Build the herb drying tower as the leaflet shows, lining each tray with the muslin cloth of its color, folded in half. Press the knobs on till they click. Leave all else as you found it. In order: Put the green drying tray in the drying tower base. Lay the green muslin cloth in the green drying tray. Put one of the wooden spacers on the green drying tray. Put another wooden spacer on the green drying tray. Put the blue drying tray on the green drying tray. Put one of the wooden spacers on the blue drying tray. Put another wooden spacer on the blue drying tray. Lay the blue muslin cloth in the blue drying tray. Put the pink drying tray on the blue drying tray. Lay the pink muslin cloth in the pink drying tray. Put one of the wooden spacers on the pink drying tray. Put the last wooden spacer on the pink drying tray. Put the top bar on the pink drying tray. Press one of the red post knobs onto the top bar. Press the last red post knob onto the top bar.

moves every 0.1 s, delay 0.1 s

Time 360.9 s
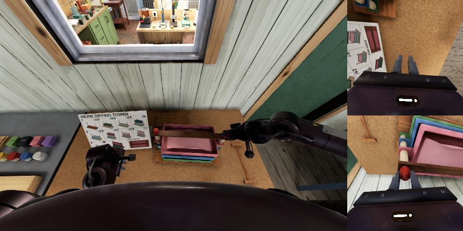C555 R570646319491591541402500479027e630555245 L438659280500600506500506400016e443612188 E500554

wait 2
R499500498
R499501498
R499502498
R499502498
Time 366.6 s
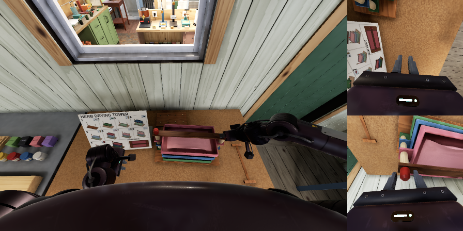C555 R570647319491590542402500480045e630555245 L438659281500600506500506400016e443612188 E500554

R499499500
hold
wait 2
R499494496500500500540 L499500499500500500540
R500488494500500500540 L499500499500500500540
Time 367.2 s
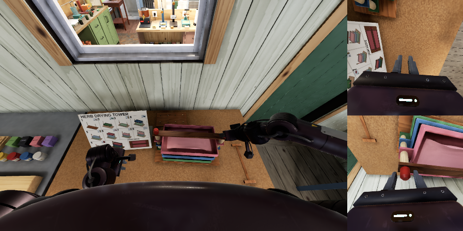C555 R570647319491590542402500480045e630555245 L438659280500600506500506400016e443612188 E500554

R501481491500500500540 L499499498500500500540
R502476486500499500540 L499499498500500500540
R507476481500500500540 L499500498500500500540
R512480477500500500540e499504459 L499500498500500500540
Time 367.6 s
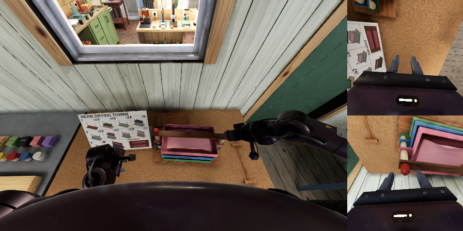C555 R571639315491590542402499479070e631554238 L438658280500600505500505400039e443612187 E500554

R519490472 L499499499500500500540
R524499469 L499499499500500500540
R528503468 L499499499500500500540
R529504469 L499499499500500500532
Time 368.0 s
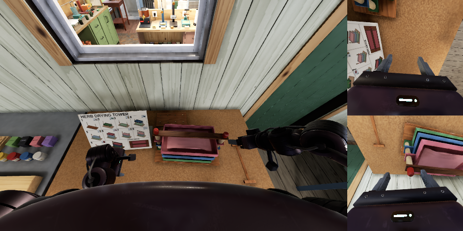C555 R580635304490590542402499479085e629557216 L438658280500600505500505400078e443612188 E500554

R528504468e473500445
R527504468 L499500499
R523503472
R520503477
